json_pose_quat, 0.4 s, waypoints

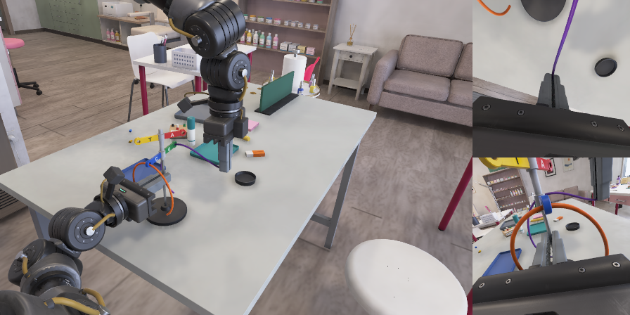R 487 149 100, 91 42 0, 42 -91 0, 6. L 606 79 139, 2 -5 -100, 80 60 -2, 2. Base. Camera 296 -445 508, 47 73 -50, 86 -51 6
{"right": {"position": [0.487, 0.149, 0.100], "rotation": [0.152, -0.689, -0.151, -0.692], "gripper": 0.006}, "left": {"position": [0.606, 0.079, 0.139], "rotation": [0.018, 0.445, 0.895, -0.019], "gripper": 0.002}, "base": [0.000, 0.000, 0.000]}

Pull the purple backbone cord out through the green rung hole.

{"right": {"position": [0.488, 0.149, 0.099], "gripper": 0.000}, "left": {"position": [0.610, 0.069, 0.133], "rotation": [-0.001, 0.445, 0.895, -0.001], "gripper": 0.000}, "base": [0.000, 0.000, -0.001]}
